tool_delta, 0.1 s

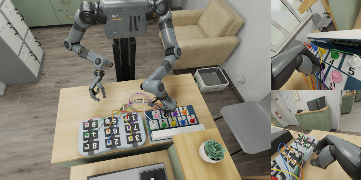R -196 801 457, 44 65 -62, -88 15 -46, 24, tips 17 27 124, 25 67 124, 6 67 125, -13 40 67. L 220 836 383, 0 100 1, -93 0 36, 1, tips 16 -37 124, 24 -53 126, 6 -56 126, -14 -43 57. Base. Camera 945, 2 84 54, 100 -3 0

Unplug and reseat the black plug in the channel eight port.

R500500500500500500499t500500500i500500500m500501500r500500500 L508498500500500500499t504473489i499515494m500515492r500501500 B500500500
